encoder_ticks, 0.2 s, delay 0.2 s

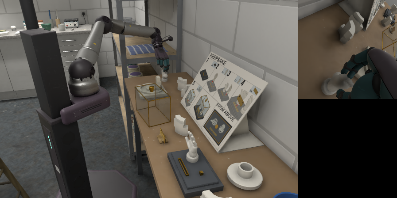R joints -33 62 -52 61 10 85 107, 620 -11 81, 0 0 -100, -40 -92 0, 28, tips 15 24 124, 24 66 126, 6 67 126, -10 40 66, -21 39 59. Torso joints 649. Base. Camera -407 -959 562, 61 65 -45, 72 -69 -3
1668,2757,1453,2745,2162,3014,3270,28,15,24,124,24,66,126,6,67,126,-10,40,66,-21,39,59,649,0,0,2048

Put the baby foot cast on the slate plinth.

1668,2759,1453,2747,2163,3009,3271,14,15,30,124,24,62,126,6,57,126,-10,40,66,-21,39,60,649,0,0,2048
